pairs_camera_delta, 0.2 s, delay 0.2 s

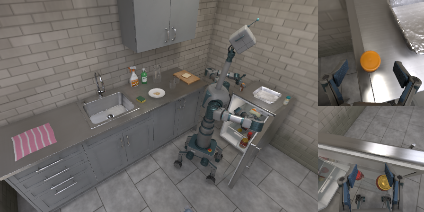R 901 213 1656, 66 74 13, -47 55 -69, 62. L 1052 -257 2166, 65 41 64, 36 57 -74, 96. Base. Camera 1331, 0 -78 -62

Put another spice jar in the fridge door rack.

R: position x=-3 y=+10 z=-103 rotation rx=-0.5 ry=-0.4 rz=-0.3 | L: position x=+12 y=+8 z=+12 rotation rx=+0.1 ry=+0.1 rz=-0.1 | base forward=+0 left=+0 turn_left=+0.0
